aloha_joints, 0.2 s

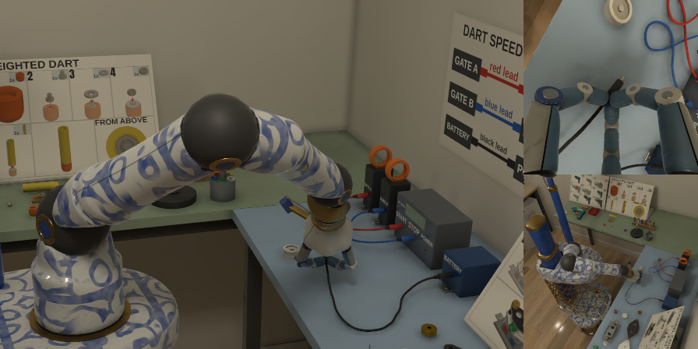R joints 67 52 68 118 -36 28 19, 525 8 38, 30 45 -84, 95 -13 27, 4, tips 0 -12 132, 7 4 130, -8 6 132. Torso joints 473. Base. Camera -169 -1089 722, 42 83 -37, 90 -44 3
[1.166, 0.907, 1.192, 2.053, -0.621, 0.494, 0.332, 0.03, 0.000, -0.012, 0.132, 0.007, 0.004, 0.130, -0.008, 0.006, 0.132, 0.473, 0.000, 0.000, 0.000]

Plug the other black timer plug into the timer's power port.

[1.140, 0.886, 1.165, 2.050, -0.612, 0.444, 0.382, 0.00, 0.000, -0.006, 0.128, 0.004, 0.002, 0.128, -0.001, 0.000, 0.127, 0.473, 0.000, 0.000, 0.000]
